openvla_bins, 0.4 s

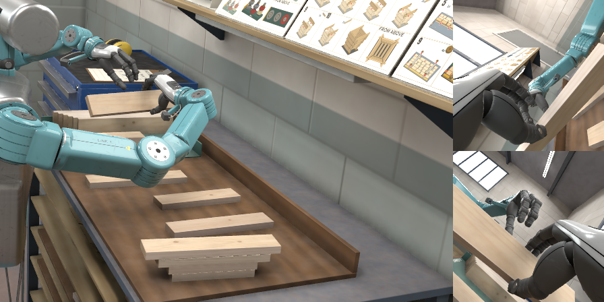R -215 -144 1964, -55 35 76, -31 -93 21, 51, tips 16 13 124, 21 79 125, 4 80 125. L -279 -195 1953, 55 84 3, -55 34 76, 39, tips 15 -20 125, 21 -74 126, 4 -75 126. Base. Camera 696, 10 -95 -31

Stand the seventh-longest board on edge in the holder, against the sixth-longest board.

128 128 128 128 128 128 98 128 128 128 128 128 128 128 128 128 129 129 126 127 128 128 99 128 125 128 128 131 128 128 130 128 128 128 128
